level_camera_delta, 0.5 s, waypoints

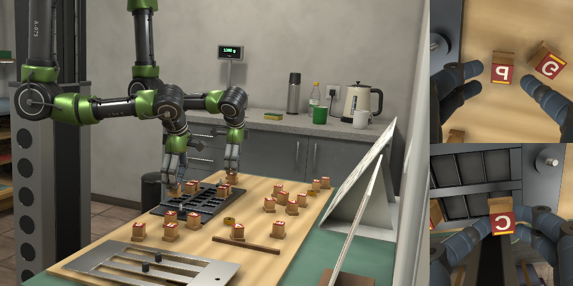R -92 361 1231, -4 100 -4, -38 -5 -92, 19, tips 0 -17 145, 12 19 146, -12 19 147. L 80 376 1484, -1 100 -3, 27 3 96, 38, tips 0 28 145, 12 -26 147, -12 -27 146. Base. Camera 442, 1 19 98, 100 -5 0

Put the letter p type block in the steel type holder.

R500525500500500500485t500512496i500490497m500490497 L500517500500500500481t500490500i500511500m500510500 B500500500
